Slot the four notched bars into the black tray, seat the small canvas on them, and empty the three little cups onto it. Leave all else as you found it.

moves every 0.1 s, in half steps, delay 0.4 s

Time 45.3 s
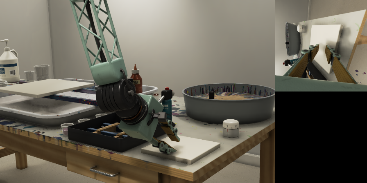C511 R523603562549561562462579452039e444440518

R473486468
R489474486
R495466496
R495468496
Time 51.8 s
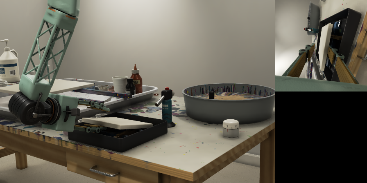C511 R460590604559531574481595476056e450453540

R504508505482500513500
R504510505480500517500
R505510506480500517500
R506510508479500516500
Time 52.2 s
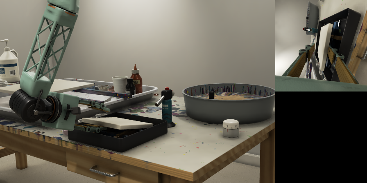C511 R461591604559533574479594474056e450451541

R505512506478502517500
R504514505478502517500
R505516506478500517500
R505516506479500516500
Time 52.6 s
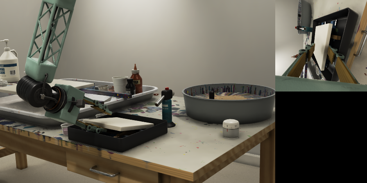C511 R462593605554548569470588463056e445438548

R505516506479502516500
R504514505479502516500
R500502500481500515500
R493486490486500511500
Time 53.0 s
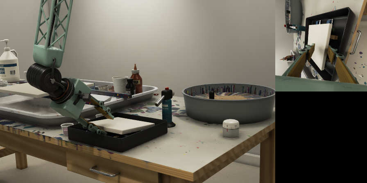C511 R463596607547565560460576449056e439426556

R483466478
R479456473
R484468482
R495490496500500500500
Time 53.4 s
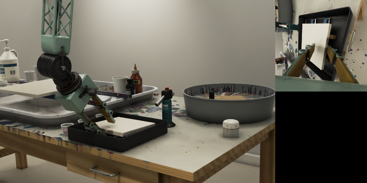C511 R463598607540576551452565440056e434417564

hold
hold
R511484514506500495500
R524472532513500490500
